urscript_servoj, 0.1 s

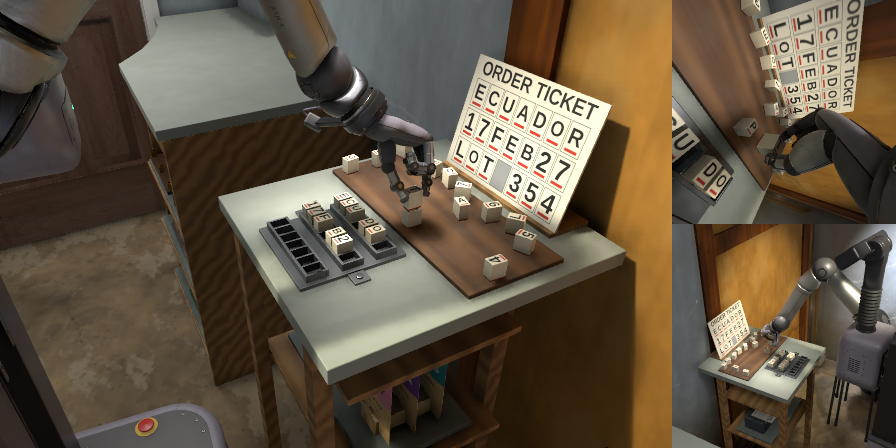R joints 137 -5 14 110 72 35 -82, 533 -128 879, 4 -47 -88, 100 7 1, 10, tips 13 23 105, 13 56 106, 5 36 57, -8 35 50. Torso joints 730. Base. Camera 210 -701 1261, 28 78 -55, 93 -36 -2
servoj([2.3861, -0.0856, 0.2489, 1.9133, 1.2503, 0.6100, -1.4296])
rq_move(222)
set_thumb([0.013, 0.023, 0.105])
set_index([0.013, 0.056, 0.106])
set_middle([0.005, 0.036, 0.057])
set_ring([-0.008, 0.035, 0.050])
set_torso([0.730])
set_base([0.000, 0.000, 0.0000])

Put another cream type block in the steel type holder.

servoj([2.5009, -0.1253, 0.3699, 2.2078, 1.1611, 0.7321, -1.1829])
rq_move(255)
set_thumb([0.013, 0.029, 0.103])
set_index([0.013, 0.050, 0.104])
set_middle([0.005, 0.036, 0.058])
set_base([0.000, 0.000, -0.0001])
